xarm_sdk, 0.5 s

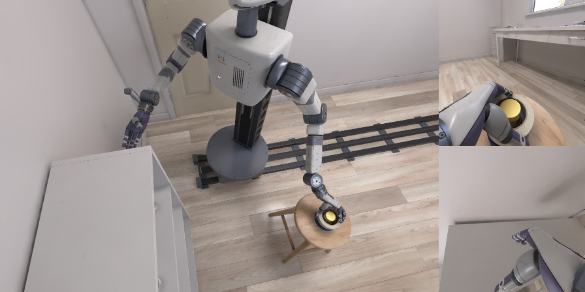R 520 -227 873, 61 75 25, 70 -36 -61, 96, tips 15 -12 123, 21 106 124, 4 106 125, -13 107 122, -28 104 102. L 177 663 519, 54 39 -75, 44 -89 -14, 96, tips 15 11 123, 20 -98 126, 4 -109 124, -13 -106 122, -28 -101 104. Base. Camera 695 373 1649, -40 -31 -86, -60 80 -1
right.set_servo_cartesian([519.7, -227.0, 872.7, -67.9, -48.4, -56.0])
right.set_gripper_position(850)
right.move_thumb(15.0, -12.0, 123.1)
right.move_index(21.1, 105.6, 124.2)
right.move_middle(4.0, 106.3, 125.3)
right.move_ring(-12.5, 106.7, 121.6)
right.move_little(-28.1, 104.4, 102.2)
left.set_servo_cartesian([177.1, 663.3, 519.2, -169.4, -40.1, 19.5])
left.set_gripper_position(850)
left.move_thumb(15.4, 11.0, 122.9)
left.move_index(20.2, -98.3, 126.4)
left.move_middle(4.3, -108.9, 124.5)
left.move_ring(-12.7, -106.3, 122.2)
left.move_little(-28.2, -101.4, 104.0)
base.move(0.0, 0.0, 0.0)

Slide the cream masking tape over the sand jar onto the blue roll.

right.set_servo_cartesian([519.7, -227.2, 872.5, -67.9, -48.4, -56.0])
left.set_servo_cartesian([177.2, 662.8, 499.2, -168.9, -40.5, 19.2])
left.move_thumb(15.2, 12.8, 122.7)
left.move_index(20.2, -99.3, 126.4)
left.move_middle(4.3, -109.8, 123.5)
left.move_ring(-12.7, -107.2, 121.2)
left.move_little(-28.2, -102.4, 104.0)
